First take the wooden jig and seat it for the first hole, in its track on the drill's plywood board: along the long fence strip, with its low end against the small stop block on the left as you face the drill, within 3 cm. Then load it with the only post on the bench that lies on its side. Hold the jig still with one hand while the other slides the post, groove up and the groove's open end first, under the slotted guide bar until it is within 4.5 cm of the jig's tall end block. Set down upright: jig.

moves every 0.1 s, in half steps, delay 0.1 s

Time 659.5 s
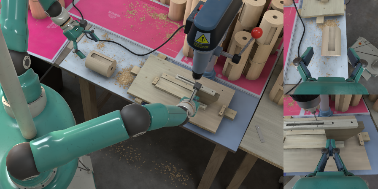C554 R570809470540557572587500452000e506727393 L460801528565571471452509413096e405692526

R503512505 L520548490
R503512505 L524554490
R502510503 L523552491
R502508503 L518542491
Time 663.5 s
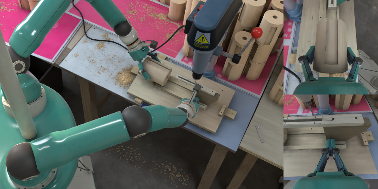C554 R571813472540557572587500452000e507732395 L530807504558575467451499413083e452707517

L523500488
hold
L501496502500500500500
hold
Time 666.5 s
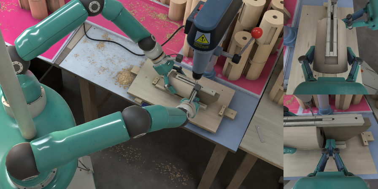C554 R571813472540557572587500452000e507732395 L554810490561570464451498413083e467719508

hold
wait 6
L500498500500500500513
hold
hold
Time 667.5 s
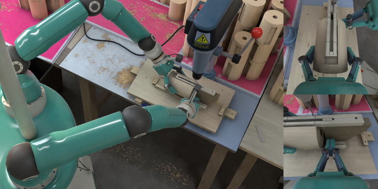C554 R571813472540557572587500452000e507732395 L554810490562570464451498413083e467719508

hold
hold
hold
R498504501 L498496504
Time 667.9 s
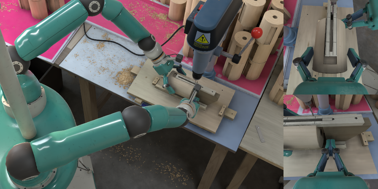C554 R571813472540557572587500452000e507732395 L554809490562570464451498413096e467718508

R495486496 L487486510
R492464486498500501540 L474470516
R480438468500500500540 L457450522
R467426447500500500540 L445438525
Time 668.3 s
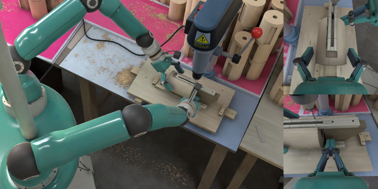C554 R570809470540557572587500451000e506729394 L551806492562570464451498413096e464715509

R463426436500500500540 L437432523
R461428433500500500540 L431434514
R459432434500500500540 L431438507
R462438439500500500540 L437444501
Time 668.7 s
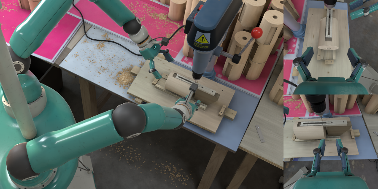C554 R563794457540557571587500451041e501711383 L537792497562570464451499413096e452702511

R469452451500498500540 L451456500
R479466466498498501534 L465470500
R489482483 L484484501
R497492495
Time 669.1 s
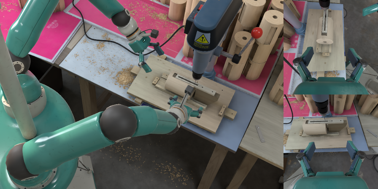C554 R557785447540558571587500451096e495700374 L528784497562570464451499413096e442693511

L500498500
hold
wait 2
L497498499
hold
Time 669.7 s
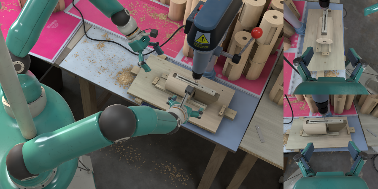C554 R557784447540558571587500451096e495699373 L528784497561570464451498413096e441692511

L497496499
hold
hold
hold
hold
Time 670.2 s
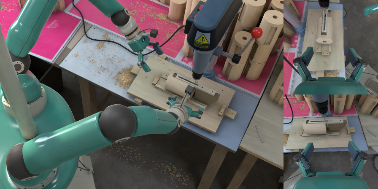C554 R557784447540558571587500451096e495699373 L528784497562570464451498413096e441692511

hold
hold
hold
hold
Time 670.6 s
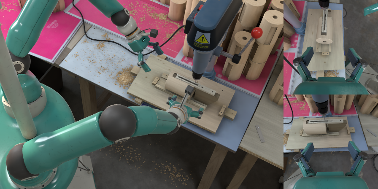C554 R557784447540558571587500451096e495699373 L528784497561570464451498413096e441692511

hold
hold
hold
hold
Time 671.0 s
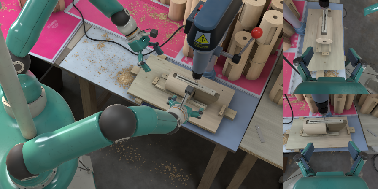C554 R557784447540558571587500451096e495699373 L528784497561570464451498413096e441692511

done
